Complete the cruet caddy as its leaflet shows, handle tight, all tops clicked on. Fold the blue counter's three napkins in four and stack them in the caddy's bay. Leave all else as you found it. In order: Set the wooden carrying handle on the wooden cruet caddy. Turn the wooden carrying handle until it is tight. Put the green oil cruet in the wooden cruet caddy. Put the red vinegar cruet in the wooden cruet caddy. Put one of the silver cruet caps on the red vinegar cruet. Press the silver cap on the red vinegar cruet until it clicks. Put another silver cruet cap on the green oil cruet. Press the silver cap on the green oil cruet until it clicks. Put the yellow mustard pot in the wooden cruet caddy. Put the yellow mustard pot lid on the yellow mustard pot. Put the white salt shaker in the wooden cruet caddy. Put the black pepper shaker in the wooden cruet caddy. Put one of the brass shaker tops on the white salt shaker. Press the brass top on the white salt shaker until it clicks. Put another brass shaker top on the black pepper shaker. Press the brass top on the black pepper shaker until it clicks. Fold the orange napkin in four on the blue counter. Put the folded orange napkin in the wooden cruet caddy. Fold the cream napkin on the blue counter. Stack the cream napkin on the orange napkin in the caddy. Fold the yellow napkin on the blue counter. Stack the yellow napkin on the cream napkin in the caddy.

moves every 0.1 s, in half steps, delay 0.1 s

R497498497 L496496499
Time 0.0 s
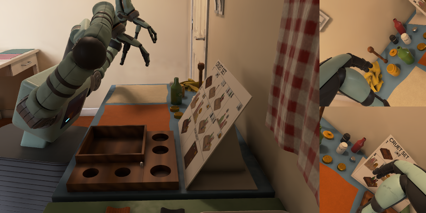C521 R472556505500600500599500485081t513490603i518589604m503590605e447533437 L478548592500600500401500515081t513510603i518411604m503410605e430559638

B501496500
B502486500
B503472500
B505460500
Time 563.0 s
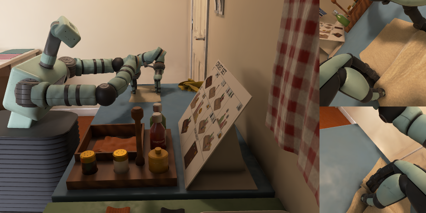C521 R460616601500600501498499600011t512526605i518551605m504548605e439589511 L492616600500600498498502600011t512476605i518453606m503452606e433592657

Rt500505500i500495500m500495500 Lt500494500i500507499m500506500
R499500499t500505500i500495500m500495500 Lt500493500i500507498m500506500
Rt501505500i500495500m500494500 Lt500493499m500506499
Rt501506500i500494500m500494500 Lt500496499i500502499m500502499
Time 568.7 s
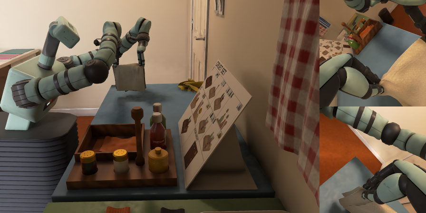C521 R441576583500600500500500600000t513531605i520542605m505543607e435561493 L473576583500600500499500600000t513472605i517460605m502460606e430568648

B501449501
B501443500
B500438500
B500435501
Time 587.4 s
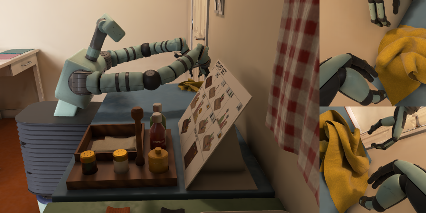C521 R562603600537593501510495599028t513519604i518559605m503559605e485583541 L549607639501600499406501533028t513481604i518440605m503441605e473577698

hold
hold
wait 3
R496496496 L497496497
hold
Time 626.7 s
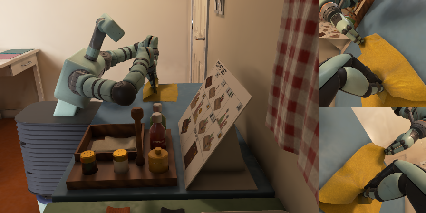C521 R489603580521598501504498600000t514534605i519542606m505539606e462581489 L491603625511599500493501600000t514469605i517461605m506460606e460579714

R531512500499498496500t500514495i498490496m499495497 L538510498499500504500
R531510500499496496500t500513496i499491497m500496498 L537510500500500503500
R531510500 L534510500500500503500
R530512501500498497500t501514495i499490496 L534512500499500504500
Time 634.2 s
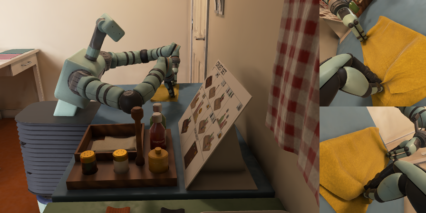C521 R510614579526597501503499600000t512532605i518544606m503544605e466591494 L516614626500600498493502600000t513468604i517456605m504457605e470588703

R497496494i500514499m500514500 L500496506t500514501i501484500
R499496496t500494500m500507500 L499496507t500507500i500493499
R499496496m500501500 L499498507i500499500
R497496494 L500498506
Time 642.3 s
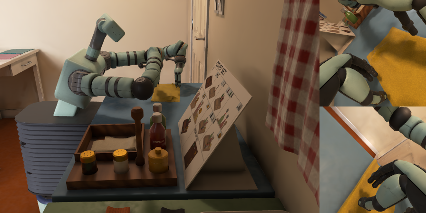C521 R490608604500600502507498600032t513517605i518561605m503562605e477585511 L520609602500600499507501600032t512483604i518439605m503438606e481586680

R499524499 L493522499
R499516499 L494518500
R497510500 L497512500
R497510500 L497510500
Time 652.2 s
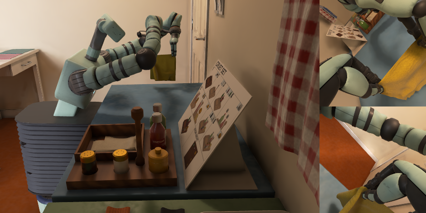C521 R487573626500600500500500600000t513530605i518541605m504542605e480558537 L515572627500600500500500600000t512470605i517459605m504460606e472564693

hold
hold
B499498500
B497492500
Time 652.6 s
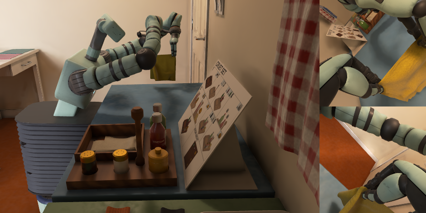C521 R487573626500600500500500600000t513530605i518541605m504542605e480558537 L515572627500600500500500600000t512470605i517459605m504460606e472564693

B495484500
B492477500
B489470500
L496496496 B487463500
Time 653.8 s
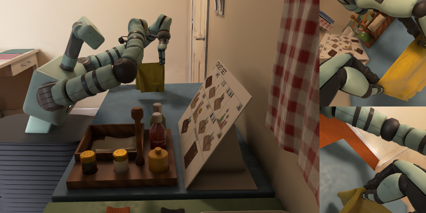C521 R468573570500600500500500600000t513530605i518541605m504542605e459558478 L496572571500600500500500600000t512470605i517459605m504460606e452564634

B476435499
B477436500
B478437500
B479440499
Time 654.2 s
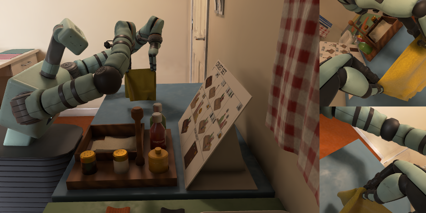C521 R457572541500600500500500600000t513530605i518541605m504542605e449558449 L486572541500600500500500600000t512470605i517459605m504460606e442564605

B479443499
B481447499
B483452500
B485458500
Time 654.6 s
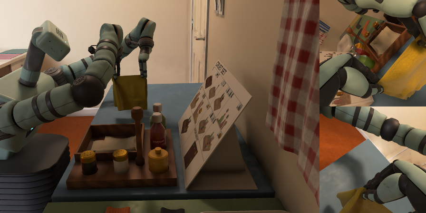C521 R449572516500600500500500600000t513530605i518541605m504542605e441558425 L477572516500600500500500600000t512470605i517459605m504460606e434564581

B487464500
B489471499
B492478500
B495484500
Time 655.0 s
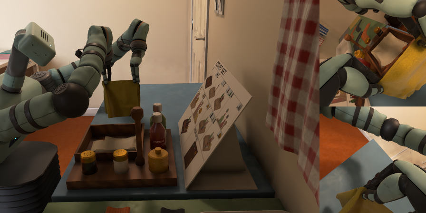C521 R444572500500600500501500600000t513530605i518541605m504542605e436559411 L472572500500600500501500600000t512470605i517459605m504460606e429564567

B497492500
hold
hold
hold
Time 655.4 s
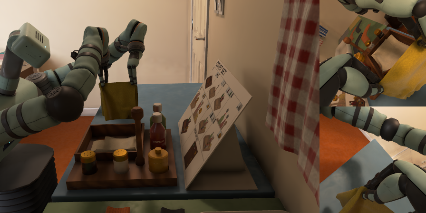C521 R443573498500600500501500600000t513530605i518541605m504542605e435559409 L471572498500600500501500600000t512470605i517459605m504460606e429564565

hold
hold
R497496497
hold
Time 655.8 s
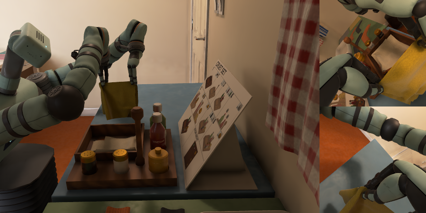C521 R443572498500600500501500600000t513530605i518541605m504542605e435558409 L471572498500600500501500600000t512470605i517459605m504460606e428564565

hold
hold
hold
hold
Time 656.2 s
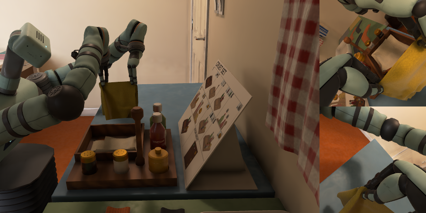C521 R443572498500600500501500600000t513530605i518541605m504542605e435558409 L471572498500600500501500600000t512470605i517459605m504460606e428564565

hold
hold
hold
hold
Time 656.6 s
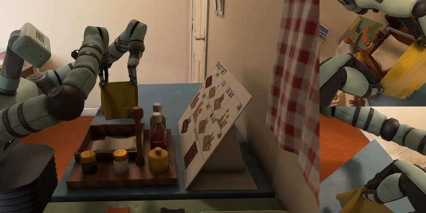C521 R443572498500600500501500600000t513530605i518541605m504542605e435558409 L471572498500600500501500600000t512470605i517459605m504460606e428564565

hold
hold
hold
hold
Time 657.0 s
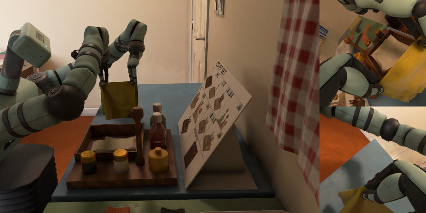C521 R443572498500600500501500600000t513530605i518541605m504542605e435558409 L471572498500600500501500600000t512470605i517459605m504460606e428564565

hold
R497508497 L496508496
R497522494 L494522494
R497532492 L496532493
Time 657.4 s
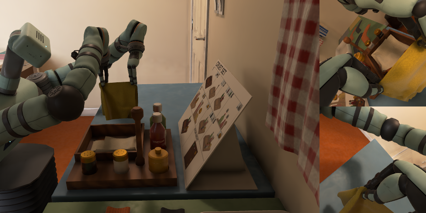C521 R442574498500600500501500600000t513530605i518541605m504542605e436560408 L471574498500600500501500600000t512471605i517459605m504460606e429566566

R496536487500498500500 L496536487500498500500
R495532476 L495532476
R497524466 L497524466
R497514458 L497514458
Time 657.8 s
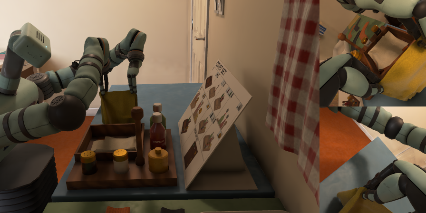C521 R442582494500600500500500600000t513530605i518541605m504542605e436565403 L471582494500600500500500600000t512471605i517459605m504460606e430570566

R497506452497500500500 L497506452497500500500
R498502451 L498502451
R498500453 L497500452
R497500452499500501500 L497500452
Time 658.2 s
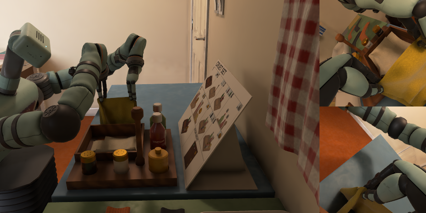C521 R442584484500600499500501600000t513530605i518541605m504542605e434567393 L471584484500600499500501600000t512471605i517459605m504460606e433571559

R498502451497500500500 L497502452499500499500
R499504452 L497504452497500500500
R498504453497500500500 L498504453497500500500
R497506455 L498506456
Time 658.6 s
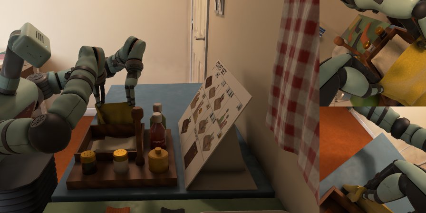C521 R442585473500600498500502600000t513530605i518541605m504542605e431569384 L470585473499600498500502600000t512471605i517459605m504460606e436571551

R498510456497500500500 L497508458496500499500
R498512459496500501500 L498512459
R498514462496500501500 L497516460497500500500
R498516462496500499500 L498516462496500499500
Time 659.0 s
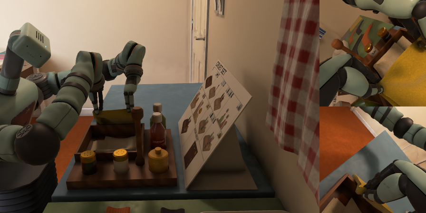C521 R442588463500600496500504600000t513530605i518541605m504542605e427571376 L471588463500600496500504600000t512470605i517459605m504460606e438573545

R497516463496500499500 L497516463496500499500
R498516465496500501500 L495516465496500499500
R498514467496500501500 L497516469494500500500
R498508482 L500508483
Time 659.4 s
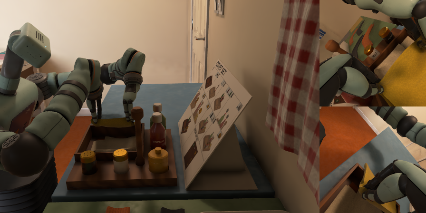C521 R442593455500600493500507600000t513530605i518541605m504542605e423573369 L470593455500600493500507600000t512470605i517459605m504460606e439576540

L499500496
hold
hold
hold
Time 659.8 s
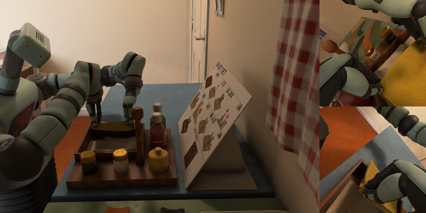C521 R442594453500600493500507600000t513530605i518541605m504542605e422573369 L471594453500600492500508600000t512470605i517459605m504460606e439577539

hold
hold
R499496504
hold
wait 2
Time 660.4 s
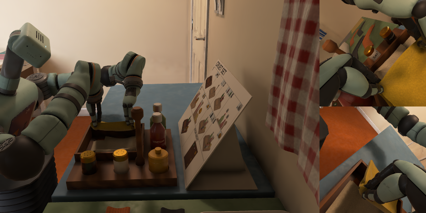C521 R442594453500600493500507600000t513530605i518541605m504542605e423573369 L471594453500600492500508600000t512470605i517459605m504460606e439577539

hold
R497504486497500500500 L497504486
R497512472496500499500 L497510475497500500500
R498514467496500499500 L497512469496500499500
R498512470 L498514470496500499500
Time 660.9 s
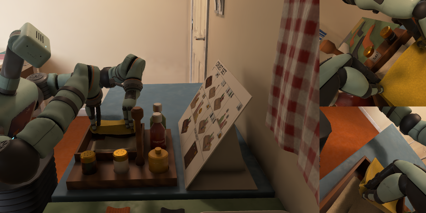C521 R443596448500600490500510600000t513530605i518541605m504542605e420574366 L471596448500600490500510600000t512470605i517459605m504460606e439578536

R498512473496500501500 L497512472
R498510473496500501500 L497510475497500500500
R497508475497500500500 L497508475494500500500
R498508476496500499500 L498508476
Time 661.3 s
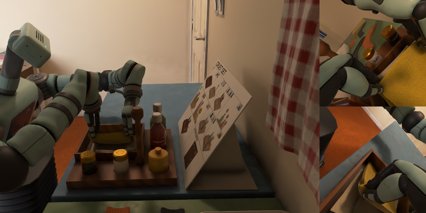C521 R442599442500599488500512599000t513530605i518541605m504542605e416575362 L471599442500599488500512599000t512470605i517459605m504460606e439581531

R497508477 L497508477
R497506477 L497506477499498499500
R498504482497500500500 L497504480e498502482
R498504484 L497504486497500500500e500500486
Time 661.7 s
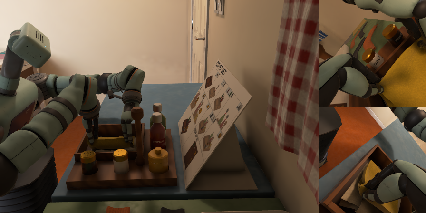C521 R442601437500599486500514599000t513530605i518542605m504542605e412575358 L471601436500599487499513599000t512470605i517459605m504460606e439581527

Le500504492
L497498500
R499496501
hold
hold
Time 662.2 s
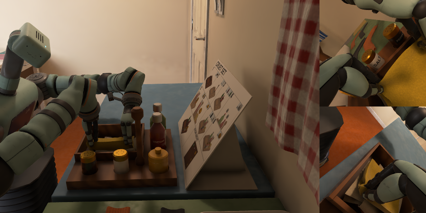C521 R443602435500599486500514599000t513530605i518542605m504542605e411575358 L471602435500599486500514599000t512470605i517459605m504460606e439581526

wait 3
L497496503
hold
hold
R499498501t502522491i498488494m500494496 L497498503t502478491i499512494m500505496
R499500501t501510496i499499499m499503499 L497500503t501490496i500501499m499496499
R497502503t500496499i500511500m499512500 L497502503t501504499i501487501m500486499
R497502503t500490500i500515500m500514500 L499502501t500509500i500482501m500485500
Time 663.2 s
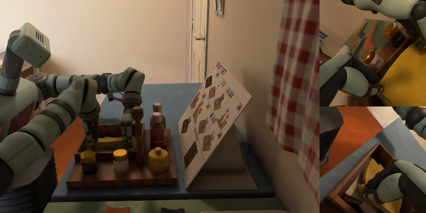C521 R443602435500599486500514599000t512532605i518544606m504545605e412576358 L471602436500599486500514599000t512469605i517457605m503457605e439582526

Rt501487500i500516499m500514500 Lt500512500i500484499m500484500
Rt500491500i500509500m500507500 Lt500508500i500492499m500492500
Rt500497500i500503500m500502500 Li500499499m500497500
Lt500501500
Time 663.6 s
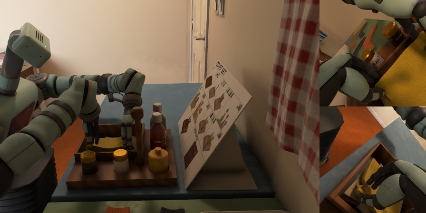C521 R443603435500599486500514599025t513521604i518558605m503559605e412576358 L471603435500599486500514599025t512479604i518441605m503441605e439582526

Ri500499500 Lm500501500
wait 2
L497494503
R497488500 L497486503
R497480500 L496478504
